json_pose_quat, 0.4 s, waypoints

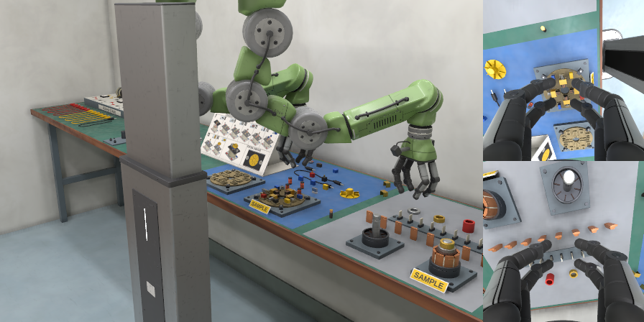R 411 -423 142, -1 1 -100, 15 99 1, 34, tips 18 -25 146, 18 25 146, -18 25 146, -18 -25 146. L 311 -71 159, 0 0 -100, -99 17 0, 23, tips 19 19 146, 18 -20 146, -18 -19 146, -18 19 146. Base. Camera -737 -1154 641, 58 75 -30, 79 -61 -2
{"right": {"position": [0.411, -0.423, 0.142], "rotation": [0.004, -0.076, -0.997, -0.005], "gripper": 0.034, "thumb": [0.018, -0.025, 0.146], "index": [0.018, 0.025, 0.146], "middle": [-0.018, 0.025, 0.146], "ring": [-0.018, -0.025, 0.146]}, "left": {"position": [0.311, -0.071, 0.159], "rotation": [0.002, 0.643, -0.766, 0.001], "gripper": 0.023, "thumb": [0.019, 0.019, 0.146], "index": [0.018, -0.020, 0.146], "middle": [-0.018, -0.019, 0.146], "ring": [-0.018, 0.019, 0.146]}, "base": [0.000, 0.000, 0.000]}

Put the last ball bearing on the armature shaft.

{"right": {"position": [0.411, -0.422, 0.143], "rotation": [0.003, -0.075, -0.997, -0.004], "index": [0.018, 0.026, 0.146], "middle": [-0.018, 0.024, 0.146], "ring": [-0.018, -0.024, 0.146]}, "left": {"position": [0.311, -0.070, 0.160], "rotation": [0.002, 0.642, -0.766, 0.002], "middle": [-0.018, -0.018, 0.146]}, "base": [0.010, -0.069, -0.002]}
